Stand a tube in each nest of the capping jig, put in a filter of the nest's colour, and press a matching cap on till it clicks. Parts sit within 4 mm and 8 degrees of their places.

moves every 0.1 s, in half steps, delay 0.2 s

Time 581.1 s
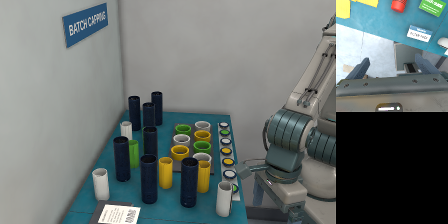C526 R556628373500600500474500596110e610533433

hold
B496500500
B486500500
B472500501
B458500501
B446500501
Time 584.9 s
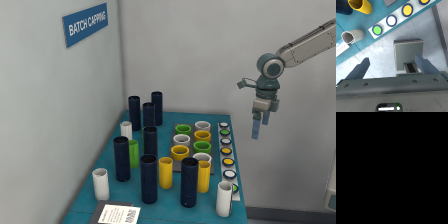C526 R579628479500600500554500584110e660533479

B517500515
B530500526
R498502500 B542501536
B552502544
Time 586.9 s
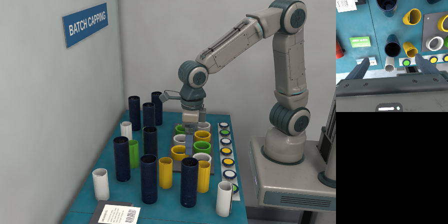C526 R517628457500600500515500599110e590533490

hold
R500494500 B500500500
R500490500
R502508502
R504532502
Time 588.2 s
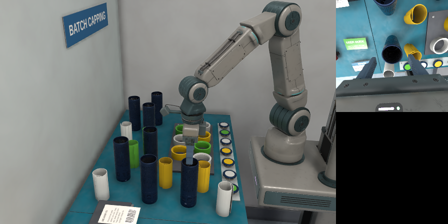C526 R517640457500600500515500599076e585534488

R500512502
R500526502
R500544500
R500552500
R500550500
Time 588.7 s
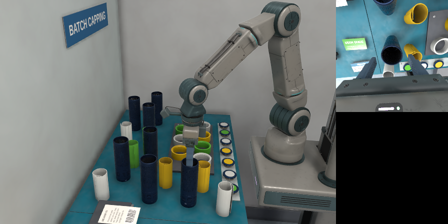C526 R517642457500600500515500599076e584534488

R500538500500500500477
R498522500
R500510500
hold
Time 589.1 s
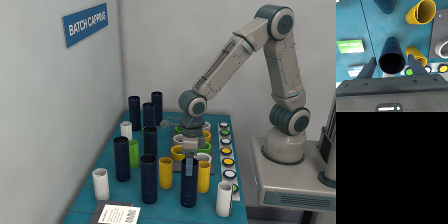C526 R517652457500600500515500599076e579537485

hold
hold
hold
hold
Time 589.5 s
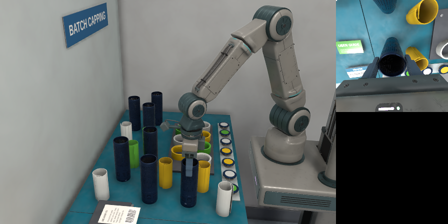C526 R517653457500600500515500599059e578537485

R500500500500500500493
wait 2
R500484500
R500466500
R500434500
R500410502
R501392506
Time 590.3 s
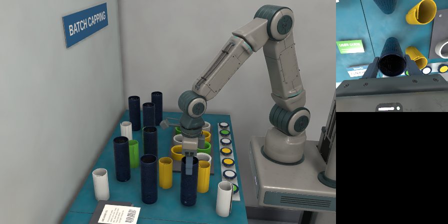C526 R517650457500600500515500599059e580536486

R504390516
R510404533
R514422553
R519446576
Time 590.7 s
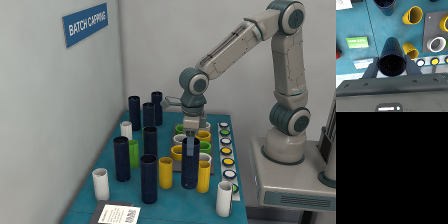C526 R517631458500600500515500599059e590533490

R523464594
R529484607
R532496613
R530508615
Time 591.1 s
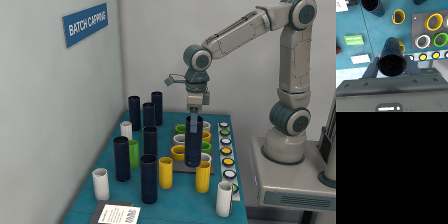C526 R521618472500600500515500599059e601530496

R530512615
R530514613
R530516613
R530520613
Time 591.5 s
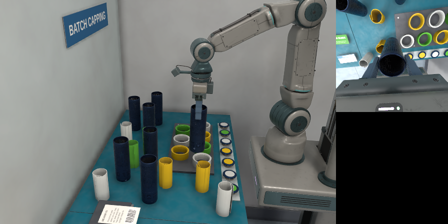C526 R527619495500600500515501599059e610529501

R530526613
R529534609
R526542602
R522550584
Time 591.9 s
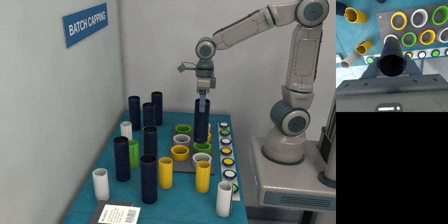C526 R532622515500600500515500599059e613529503

R516556563
R508548535
R504534516
hold
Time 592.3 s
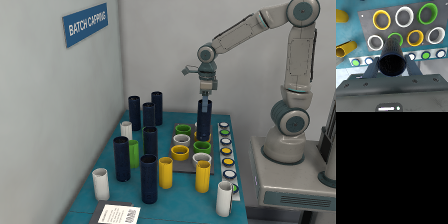C526 R538633535500600500515500599059e607529504

R500504500
hold
hold
hold
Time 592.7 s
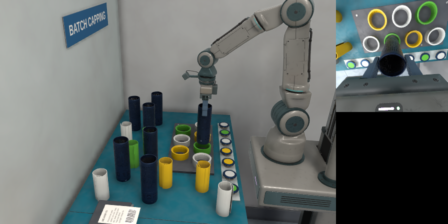C526 R538638537500600500515500599059e604530504

R500512502
R498526504
R498542504
R498546502
R500544500
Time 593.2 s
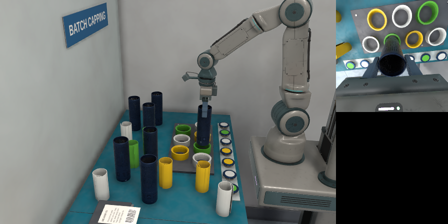C526 R538640538500600500515500599059e602530505

R500538500
R500524500
R498510500500500500517
hold
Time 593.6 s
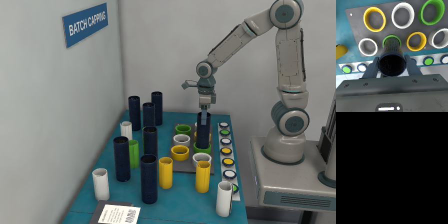C526 R538649538500600500515500599059e595531505

hold
hold
hold
hold
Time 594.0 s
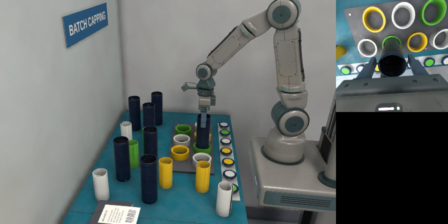C526 R538650538500600500515500599076e594531505

R500488500
R500470500
R496446498
R487430495
R470430485
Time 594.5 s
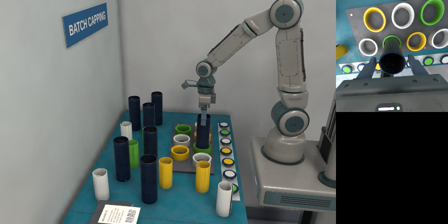C526 R538646538500600500515500599076e596531505

R451440478
R426462469
R409480461
R400496456
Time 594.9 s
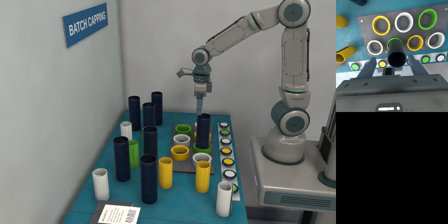C526 R531633535500600500515500599076e601530504

R398504454
R396510456e413526480
R394512454
R396516454
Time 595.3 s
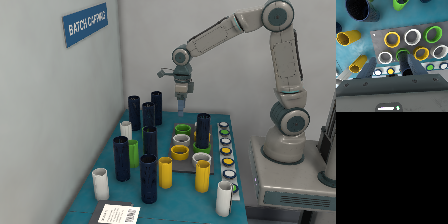C526 R511632526500600500515500599076e588533502

R400518456
R413520462
R430522468
R453520481
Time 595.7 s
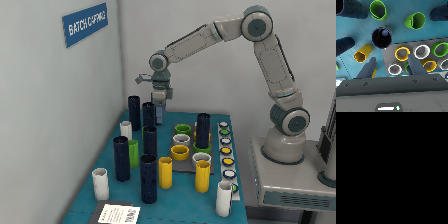C526 R490636517501600500515500599076e570539498

R474518489
R489510495
R498504498
hold
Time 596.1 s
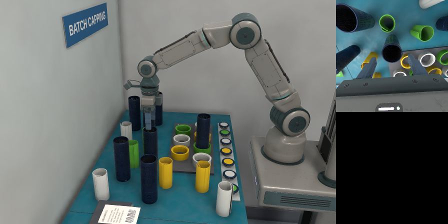C526 R482640513500600500515500599076e561545497

hold
R500512502
R498528504
R498546504
R498554502
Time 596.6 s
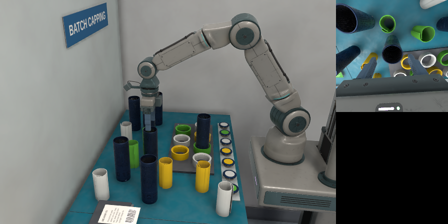C526 R481641513500600500515500599076e560545497

R500550500
R500538500500500500478
R500522500
R500510502
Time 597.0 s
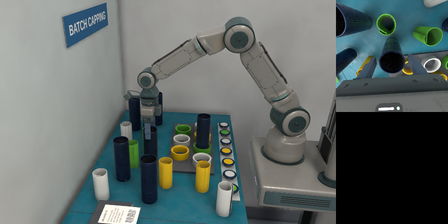C526 R481651513500600500515500599076e556548497

hold
hold
R500506500500500500493
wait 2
R500492500
R502476502
R507450509
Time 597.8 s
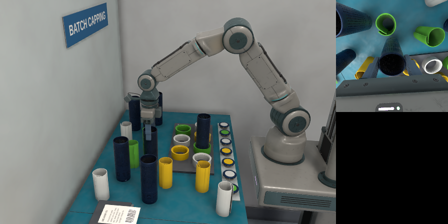C526 R481653514500600500515500599059e555549497

R517432520
R533430538
R549440555
R561456569
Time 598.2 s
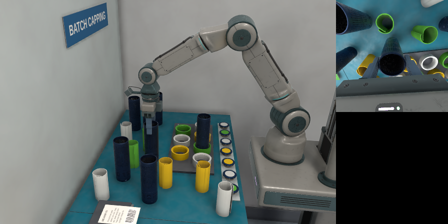C526 R482645515500600500515500599059e559546498

R568468578
R570480582
R573486584
R573494584
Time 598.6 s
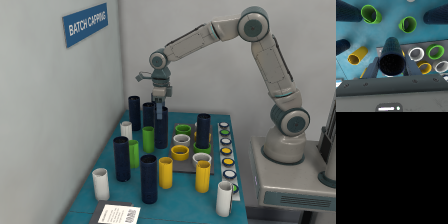C526 R494635528500600500515500599059e570540502

R570500580
R561506571
R549510557
R533514536
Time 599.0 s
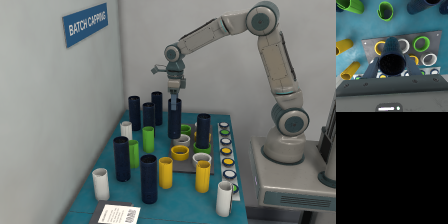C526 R508634545500600500515500599059e578536507

R519516520
hold
R500504502
hold
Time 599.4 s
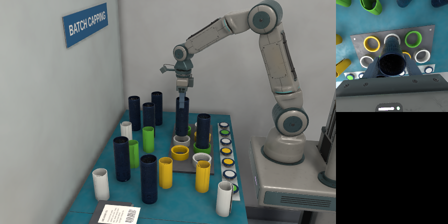C526 R515636553500600500515500599059e580536509

hold
R500514498
R500528498
R500542498
R500546500
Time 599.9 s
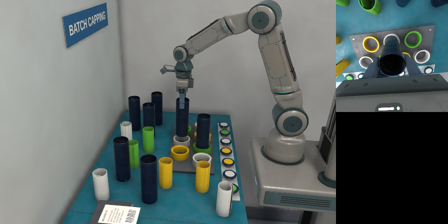C526 R515637553500600500515500599059e579536510

R500546500
R500538500
R500524500
R500510500500500500517
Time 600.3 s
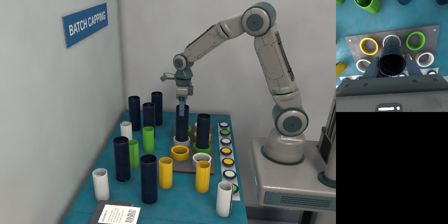C526 R515646553500600500515500599059e575538511

hold
hold
hold
hold
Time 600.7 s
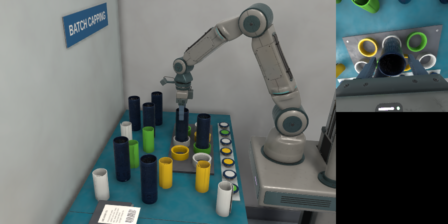C526 R515650553500600500515500599076e573539511

hold
R500486500
R500470500
R492448503
R481436510
R458442523e486506498
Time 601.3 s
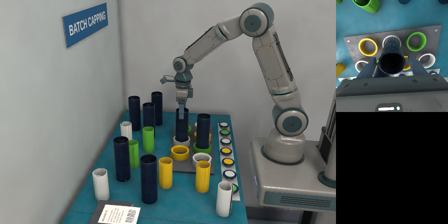C526 R515647553500600500515500599076e575538511

R438458536
R415478547
R402492554
R396502557
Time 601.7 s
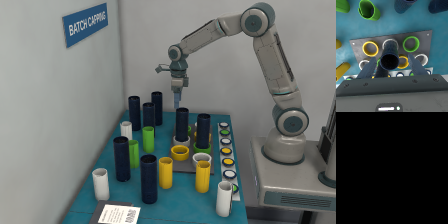C526 R508636557500600500515500599076e573539511

R396510555
R407514549
R423518544
R449520528500500502500
